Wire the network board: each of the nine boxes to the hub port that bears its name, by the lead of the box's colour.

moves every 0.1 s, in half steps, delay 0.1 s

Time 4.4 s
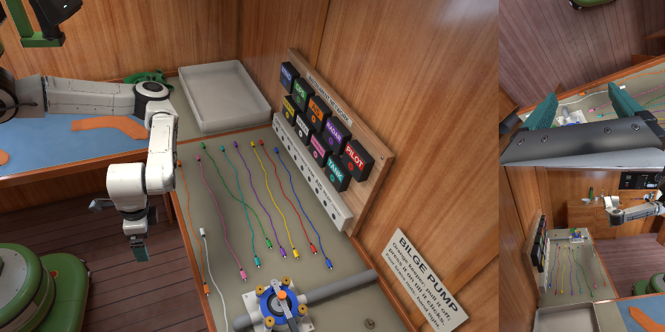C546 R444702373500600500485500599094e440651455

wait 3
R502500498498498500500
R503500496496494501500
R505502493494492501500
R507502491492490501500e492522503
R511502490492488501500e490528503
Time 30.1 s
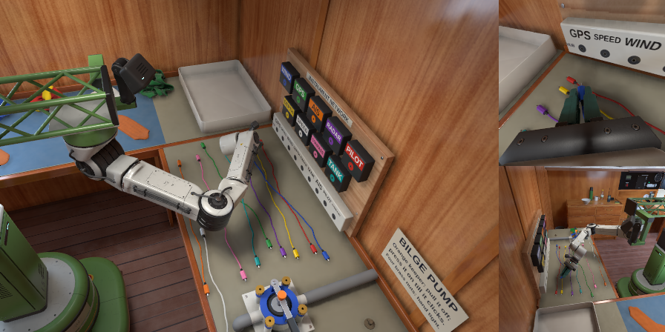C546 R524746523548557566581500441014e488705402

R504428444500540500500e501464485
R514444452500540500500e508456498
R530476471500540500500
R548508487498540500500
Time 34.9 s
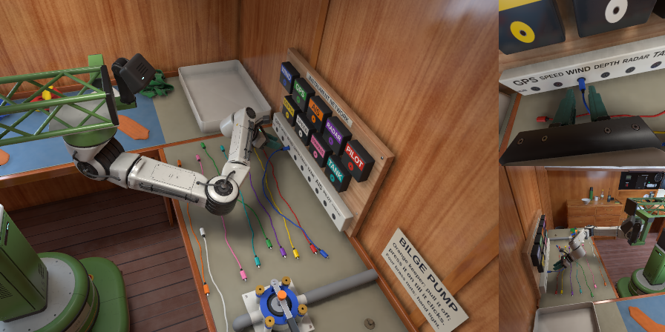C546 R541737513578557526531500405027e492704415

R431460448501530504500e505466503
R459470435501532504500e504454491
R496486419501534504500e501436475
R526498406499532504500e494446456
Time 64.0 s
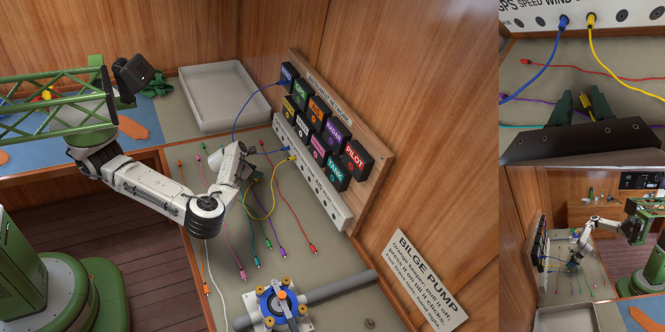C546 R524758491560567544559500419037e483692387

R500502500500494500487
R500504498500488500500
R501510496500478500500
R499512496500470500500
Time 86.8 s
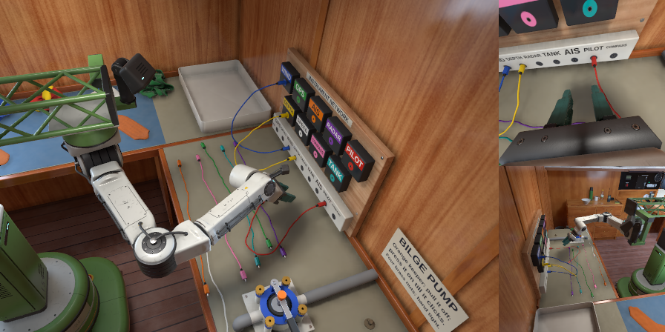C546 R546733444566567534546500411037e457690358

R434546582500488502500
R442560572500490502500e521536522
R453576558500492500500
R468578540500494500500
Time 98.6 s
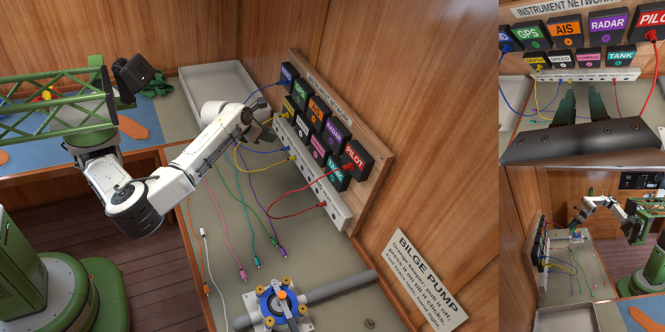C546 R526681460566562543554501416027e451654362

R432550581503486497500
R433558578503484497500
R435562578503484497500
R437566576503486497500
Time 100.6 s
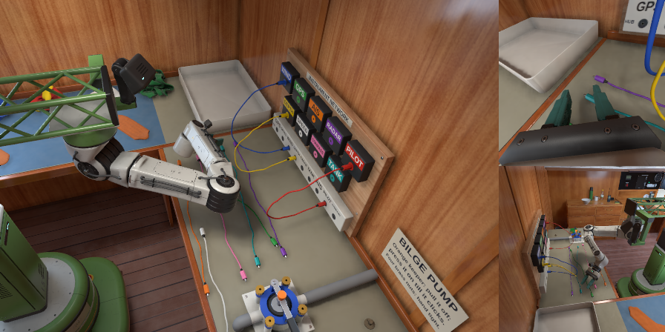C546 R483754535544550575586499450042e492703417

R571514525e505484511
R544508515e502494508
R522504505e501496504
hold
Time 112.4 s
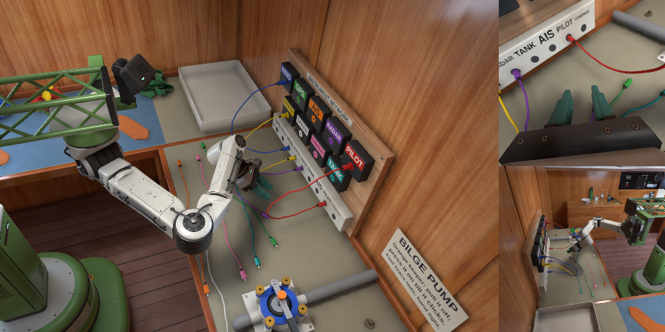C546 R533745450574566484479500402037e476696378

R497568478
R499544494
R500522498500502500500
R500506500
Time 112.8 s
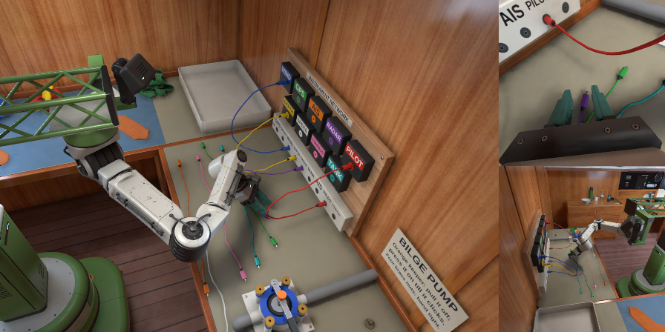C546 R532757445572567480473500404037e474703376

hold
hold
R498502502500506500487e508498508
R498504502500514500500e520490524
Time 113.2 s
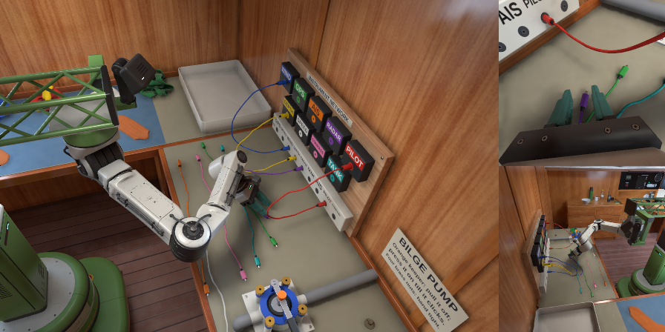C546 R532758445571567479472500404037e474704376

R498508502500526500500e533480540
R500510500500534500500e543470554
R498514502500538500500e543476562
R498512502500536500500e536484560
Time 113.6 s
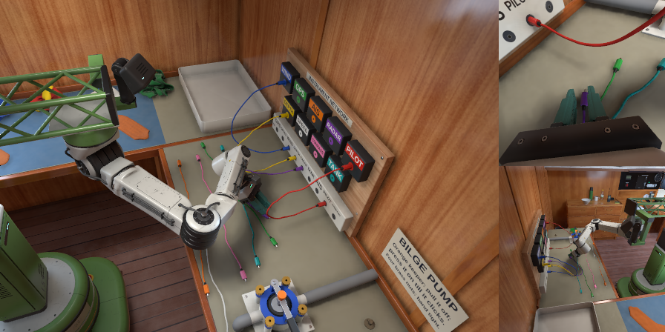C546 R532760445566567466454500411024e480700384

R497512503500530500500e527490545
R498514502500520500500e518494535
R500518500500510500500e511494520
R500520500e505498513
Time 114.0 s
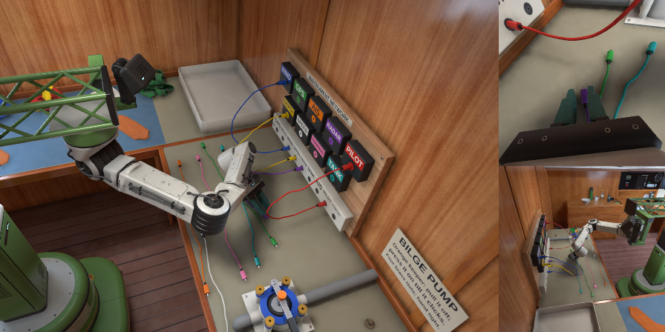C546 R532763446559567454438500421024e486698394

R500514502e505496511
Re506484509
R500504500
R500506500e504488509
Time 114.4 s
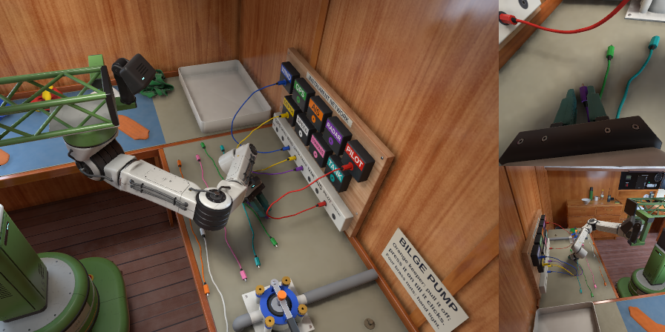C546 R532765446559567454438500422024e487696396

Re505488511
hold
hold
hold
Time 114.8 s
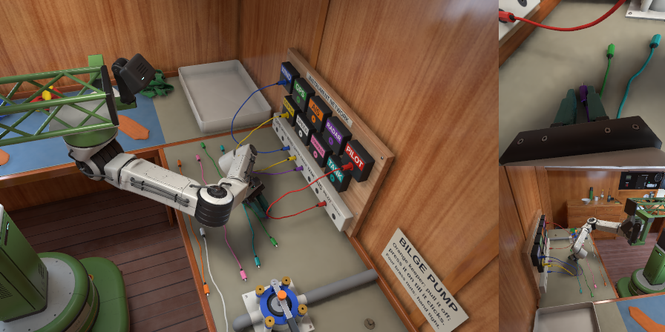C546 R532767446558567454438500422024e488694398

R500498500500500500476
hold
hold
hold
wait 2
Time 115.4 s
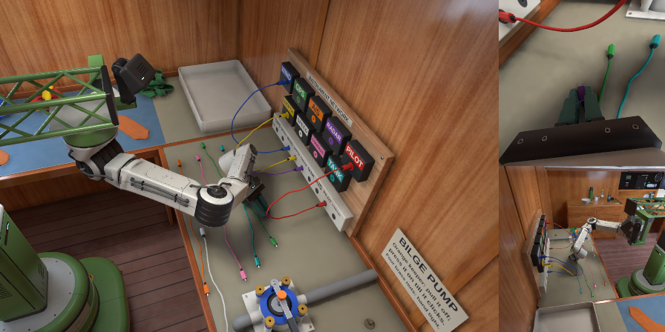C546 R532766446558567454438500422015e488694398

hold
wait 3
R500480500e502476502
R500454500500498500500e504446501
R500422502500490500500e498424492
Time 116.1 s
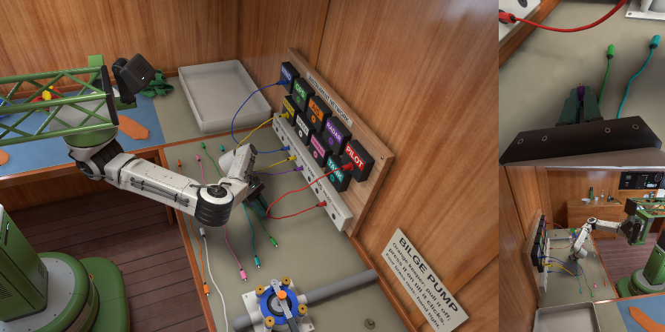C546 R532765446558567454438500422014e488692398

R502400502500482500500
R507388503500474500500
R509390504500470500500
R515386505500470500500
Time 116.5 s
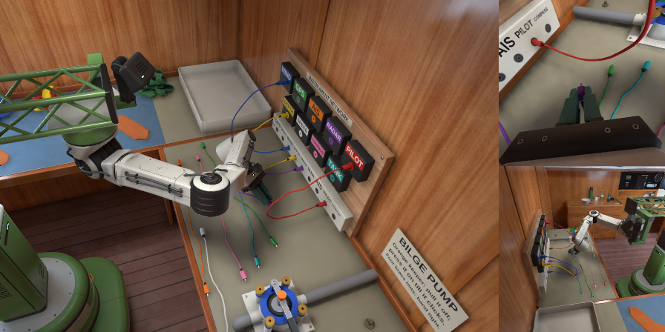C546 R533746446564567461448500415014e485675393

R519386504500472500500e457438456
R521388503500472500500
R521388503500472500500
R523386503500472500500
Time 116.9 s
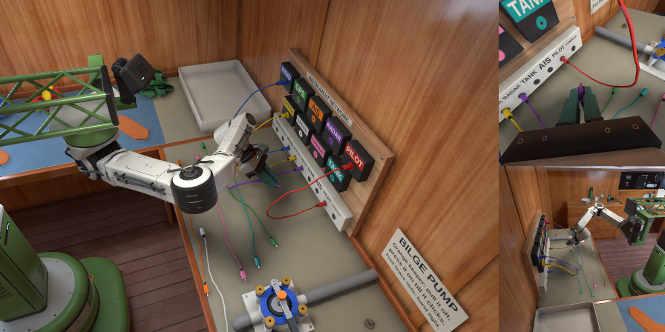C546 R536723447570567475467500406014e477661384

R521388503500472500500e461472464
R521388503500472500500e469496462
R521388503500472500500e478510468
R521388503500472498500
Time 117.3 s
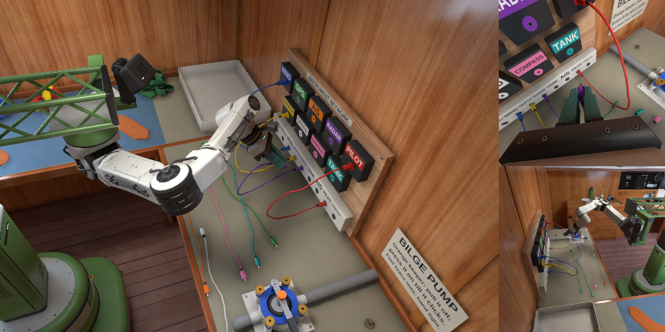C546 R541699448573567490487500401014e469654377

R521392503500472498500
R524406505500472500500
R529428510500472500500
R543466517500472500500
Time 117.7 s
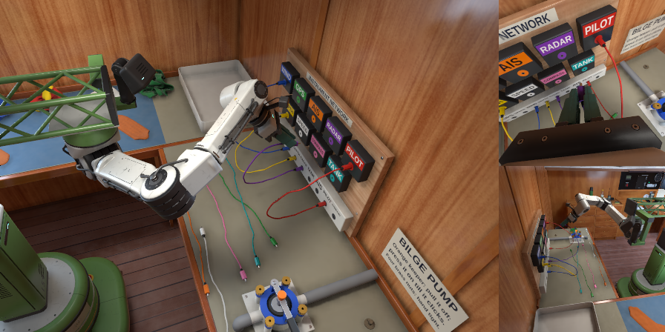C546 R545677449574567505507499400014e465653374

R557506524502470498500
R572542529502472500500
R577558532500476500500
R571556531500484498500
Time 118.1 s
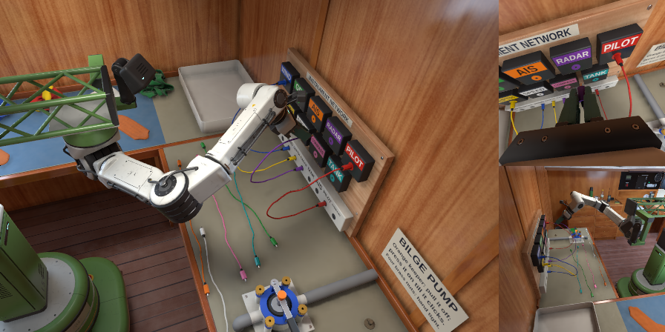C546 R557676454571567520527500404014e470660376

R559544524500492498500
R538526514
R518512508
R505504503
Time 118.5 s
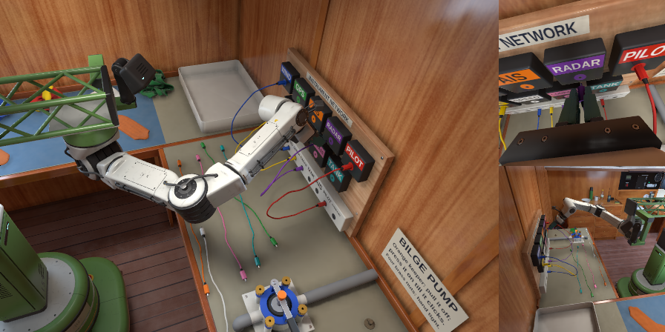C546 R569685459570567526535500406014e477668382

hold
hold
hold
hold
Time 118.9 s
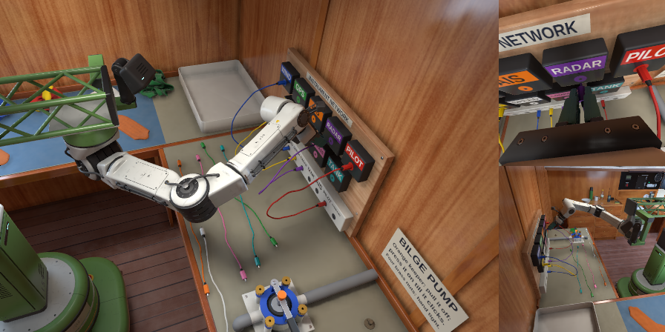C546 R570686459570567526535500406014e478668383

R500498500
hold
hold
R504498501
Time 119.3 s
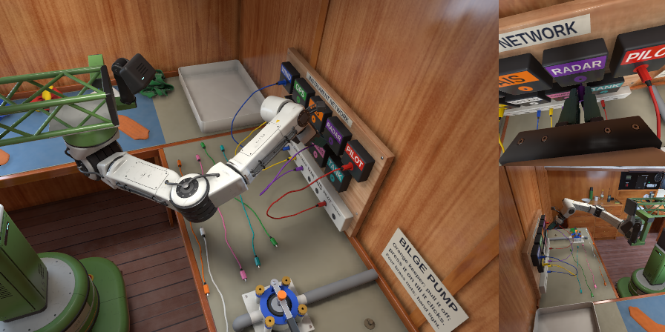C546 R570686459570567526535500406014e478668383

R509498502
R511500504
R511500504
R511500504
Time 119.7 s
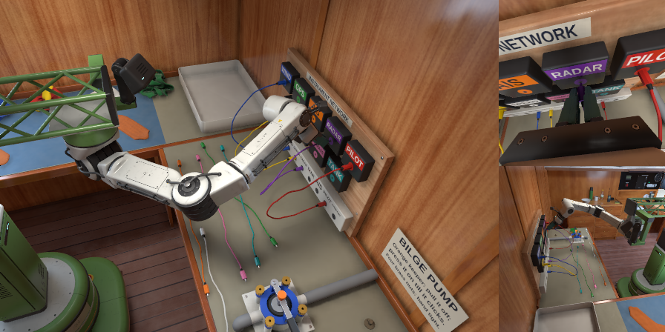C546 R572686460570567526535500406014e479668384

R511498504
R511498504
R513498505
R516500507
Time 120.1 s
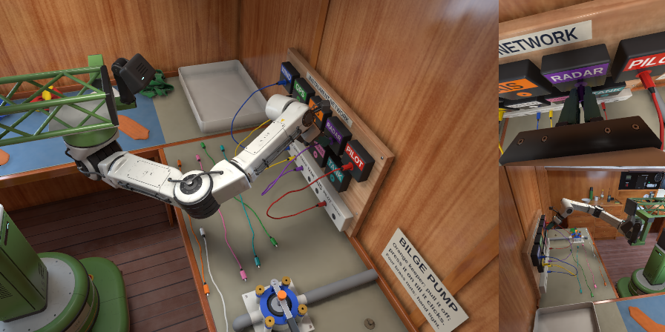C546 R573686460569568525535500406014e480668386

R520500506
R522500507
R522500507
R500500500500500498500
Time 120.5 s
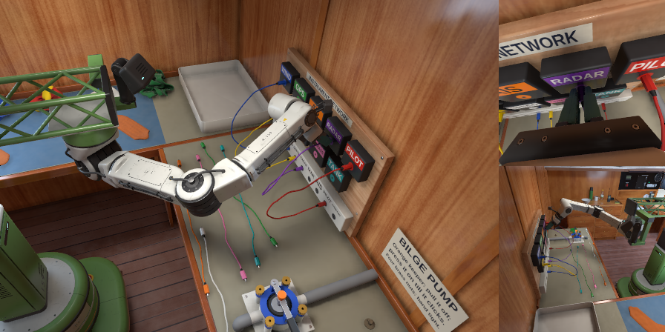C546 R574686461568569525535500406014e481668387

R500500500501500496500
hold
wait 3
R502498502502500498513
hold
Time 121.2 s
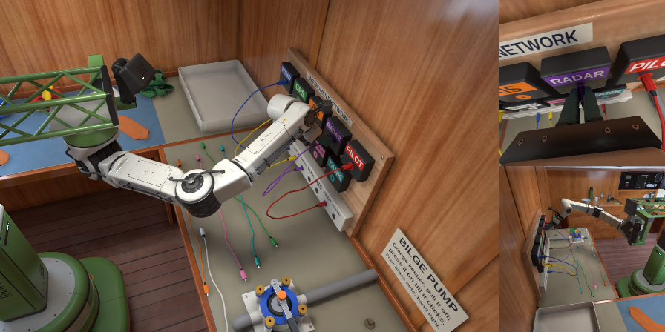C546 R574686461569568525535499406014e480668387

hold
hold
hold
hold
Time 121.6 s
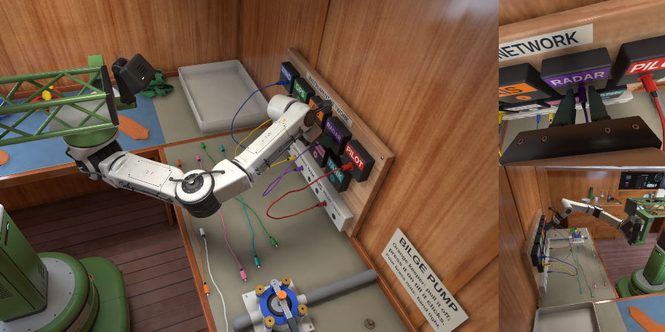C546 R575686461570567526535500406027e480668387

R496496499
R484484493
R466468487
R444450478
R426440473
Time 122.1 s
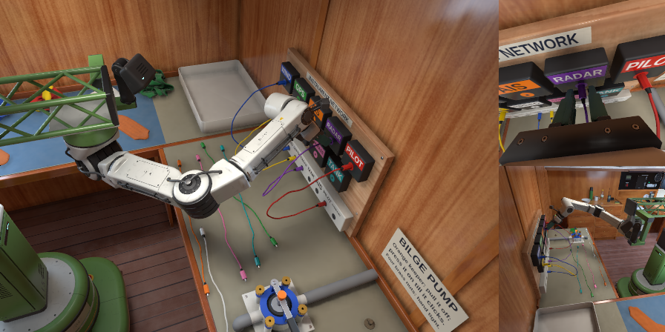C546 R571682459570567526535500406027e479666384

R413440470
R408454473500498500510
R408478490500492500500
R412504509500486502500
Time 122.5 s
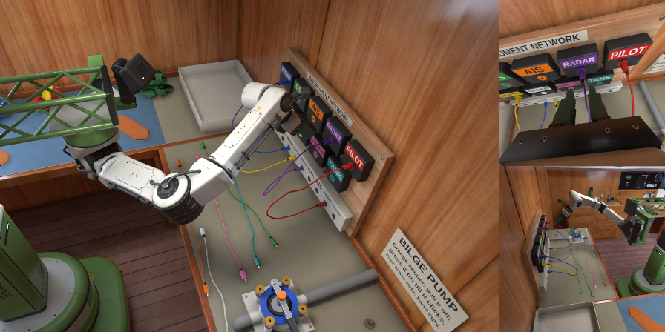C546 R554671454570566526535500406027e469659374

R420534538500478502500
R429556557500474502500
R433568566500472500500
R433568568500470500500
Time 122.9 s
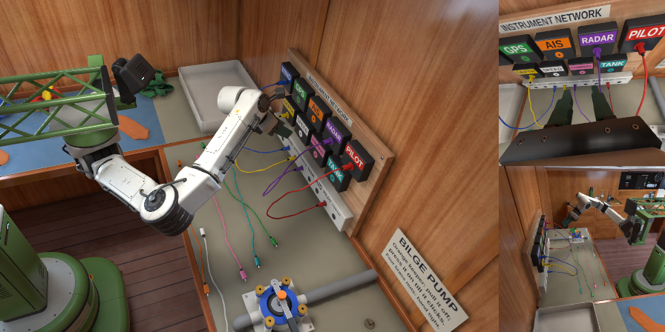C546 R537677460566567535548500412037e465663369

R433568568500470502500
R433568568500470502500
R433568566500472500500
R433568566500472500500
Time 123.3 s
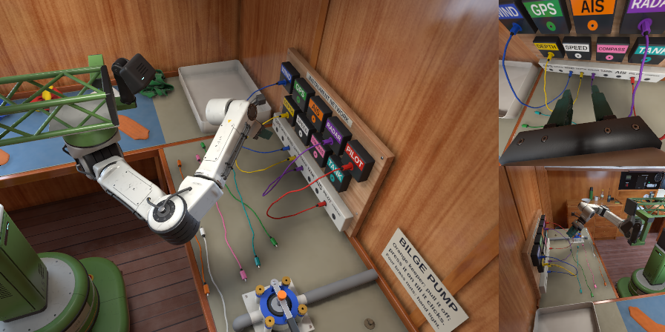C546 R523691474557567548565500424037e468672369

R433568566500470500500
R433568566500470500500
R433568566500472500500
R430568565498472502500
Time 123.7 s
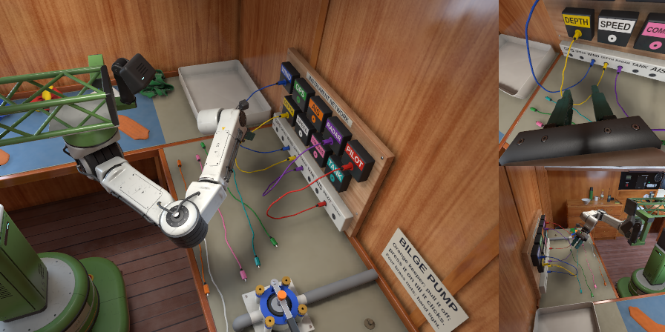C546 R509706488546567559579499439037e473681373

R430566565500470502500
R432566564500470500500
R432568564500472500500
R432568564500472500500
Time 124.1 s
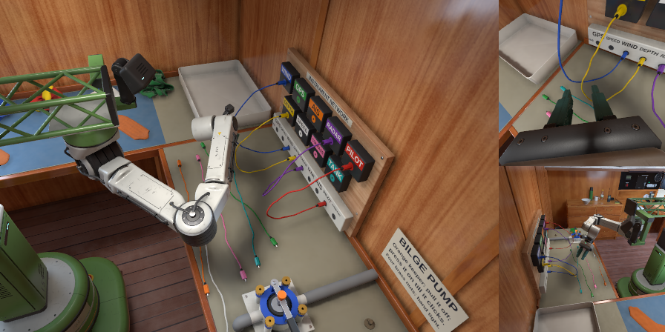C546 R495720502532567567590500457037e479691381

R432566564500472500500
R434568564500472500500
R441572564500472500500
R457576563500474500500
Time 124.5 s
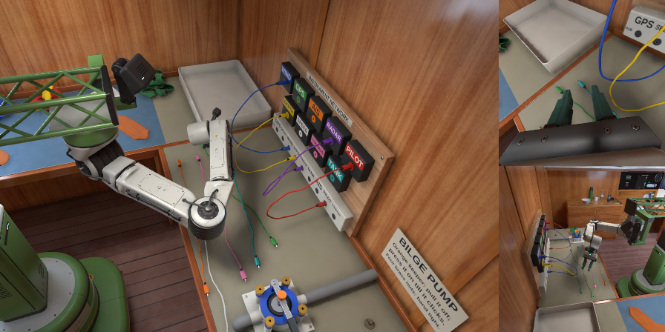C546 R481734516518567572597499476037e484701392

R489580560500478500500
R522578552500486500500
R541564538500494502500
R544546525500498500500
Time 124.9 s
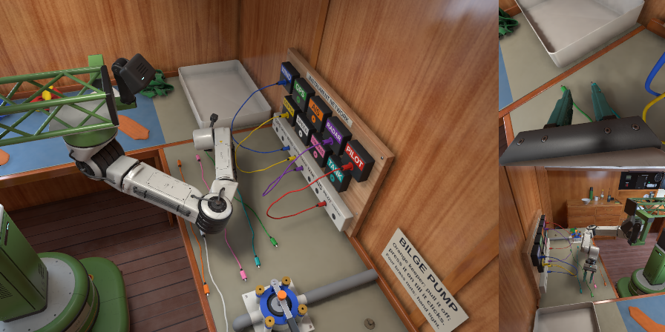C546 R478751529506567574600500492037e487710403

R531526511
R517512504
hold
hold
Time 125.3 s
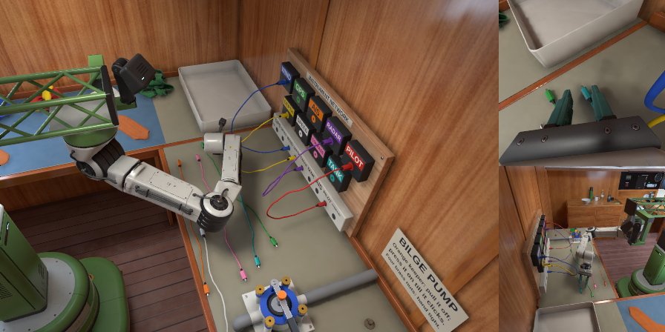C546 R484758532506567574600500493037e487713406

hold
R503508505
R507518511
R507530515
R507536515
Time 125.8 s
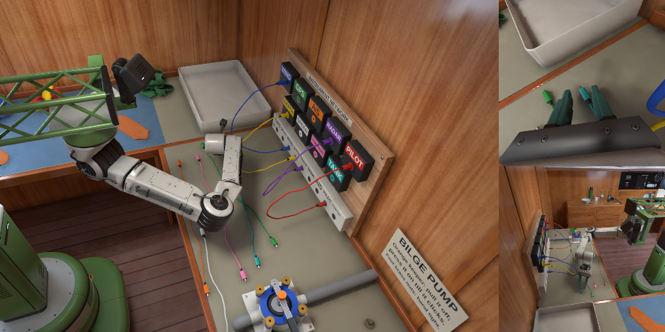C546 R485760533506567574600500493037e487714407

R507532511
R503522505
hold
R500502502
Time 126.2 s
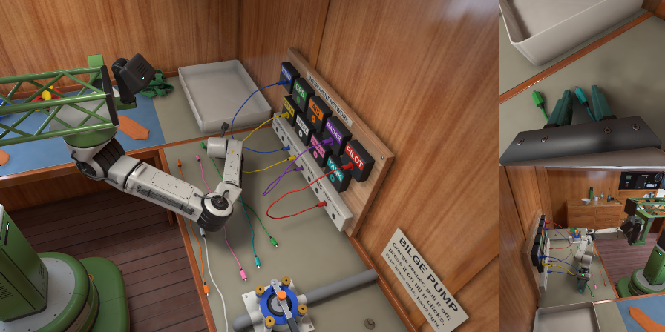C546 R487766535506567574600500493037e487717410

hold
R500500500500500500463
hold
hold
hold
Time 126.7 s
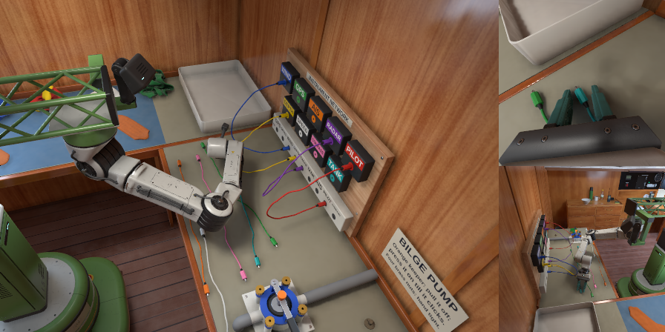C546 R486767536505567574600500493032e487718410

hold
hold
hold
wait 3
R496480493
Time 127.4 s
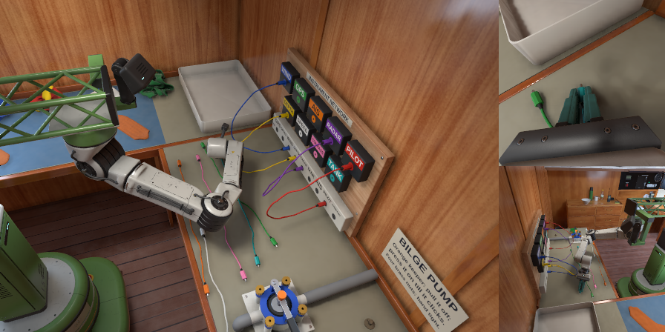C546 R487767536505567574600500493014e487718410

R488458482500502500500e504472483
R469436472498510498500e505468476
R451426462495520495500
R444424453494528493500
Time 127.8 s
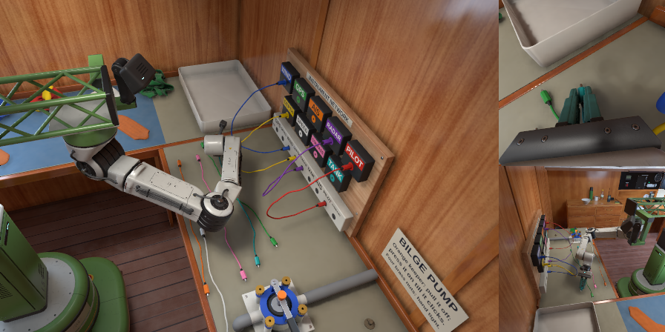C546 R484759532508567573599499490014e487714407

R452432443494536491500
R481448424494538491500
R510460408494538491500
R534468394492536492500
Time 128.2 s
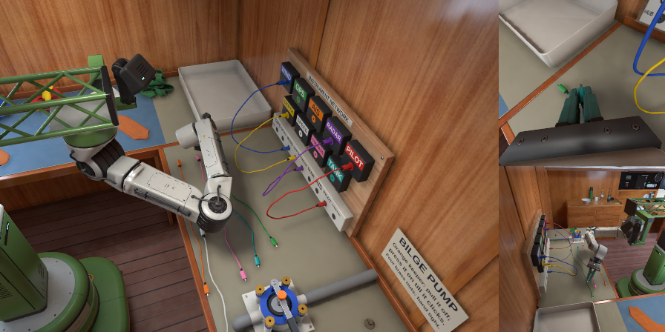C546 R475745520528569567594493467014e487711403

R547472391492536492500
R563476396492536492500e469468425
R577478405492536492500e469468435
R591478420492536493500e477468450
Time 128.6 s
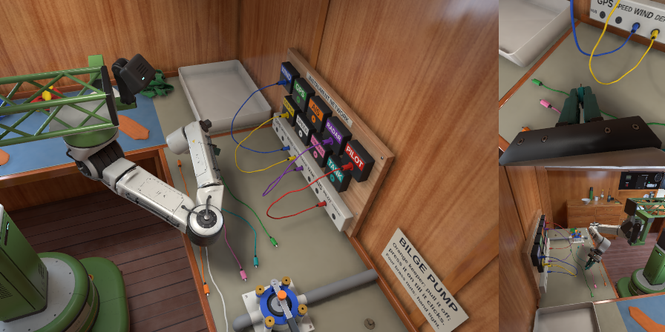C546 R484739498548569553582485445014e481706388

R600480433494536493500e484472465
R609480445494534491500
R612482452494534491500
R611482457494532491500
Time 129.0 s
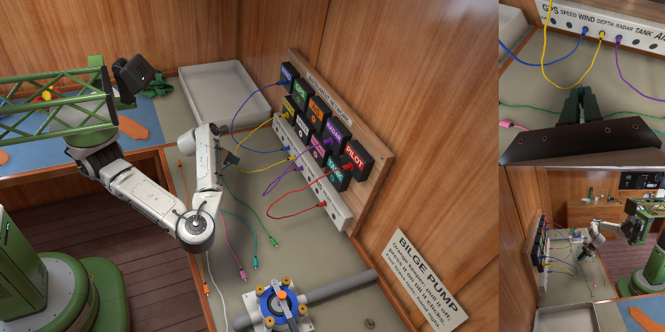C546 R505735484564568536565478427014e477700380

R612482459494532491500
R612484459494532491500
R613492463494530493500
R609512474497522495500
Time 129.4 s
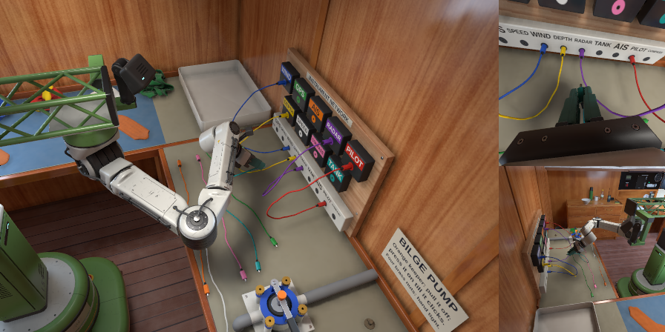C546 R528731474574566517544472415014e479697382

R606534487497514497500
R600552500499506496500
R592560510500502498500
R581556513
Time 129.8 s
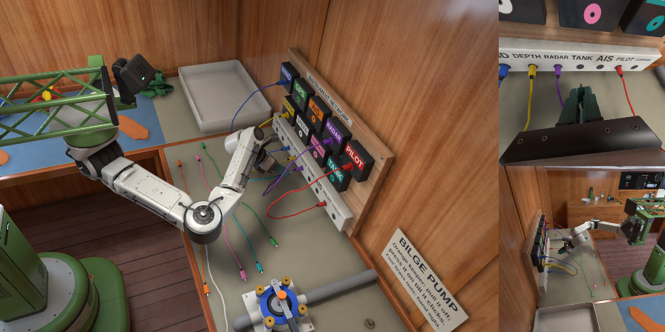C546 R551737471577564506533469411014e482699387

R566544512
R541528509
R518514506
R505506503
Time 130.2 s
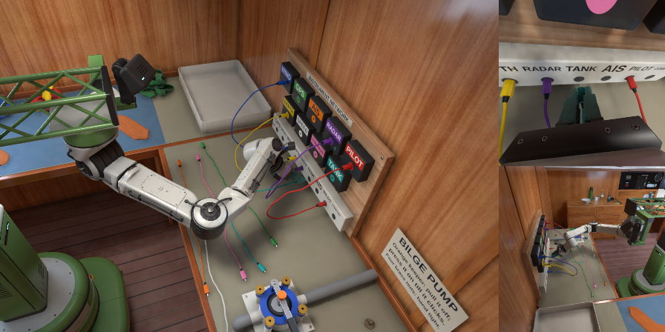C546 R565747473577564506533469411014e485704394

hold
hold
hold
R500498500
R502498502
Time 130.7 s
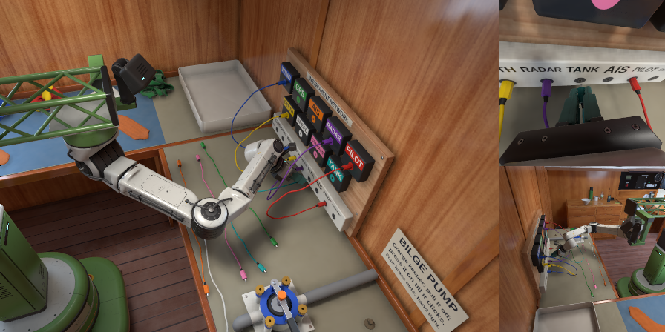C546 R566747473577564506533469411014e485705394

R505498505
R508500507
R509500504e503494505
R509500504e503494505
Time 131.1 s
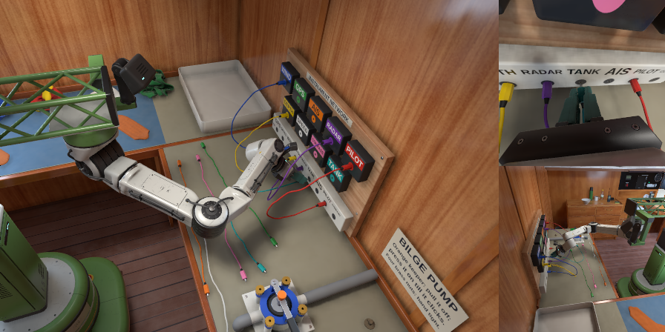C546 R567747474577564506533469411014e485704395

R511498504e503496505
R512498506e504500509
R513498505e504500509
R516500507e504498509
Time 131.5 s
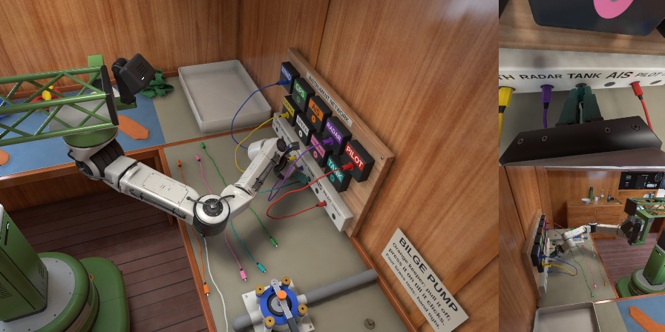C546 R568747474577564506533469411014e486704397

R518500506
R518500506
R518500508
R500500500500500500500
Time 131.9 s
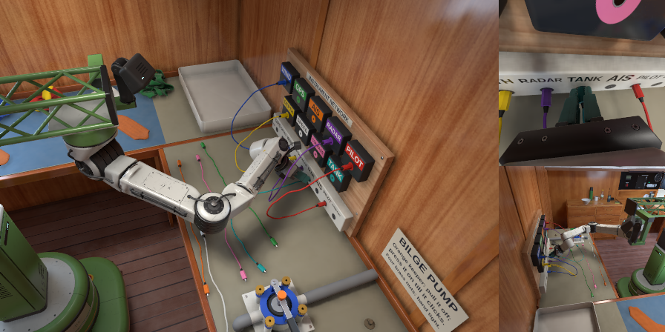C546 R570747475576565505533469411014e486703398

R500500500502498498500
hold
hold
hold
